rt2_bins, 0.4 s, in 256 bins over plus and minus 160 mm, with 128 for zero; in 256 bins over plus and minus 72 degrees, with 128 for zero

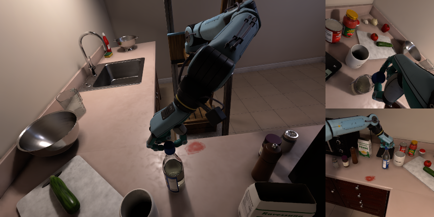R 950 -290 220, 1 0 -100, 12 -99 0, 15, tips 16 26 106, 18 67 107, 6 45 63, -10 43 56, -22 42 51. Camera 1224 -267 582, -78 -6 -62, 3 99 -14

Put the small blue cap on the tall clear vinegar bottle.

0 129 127 131 128 129 135 206 127 124 129 128 133 129 128 128 128 128 128 128 128 128 128
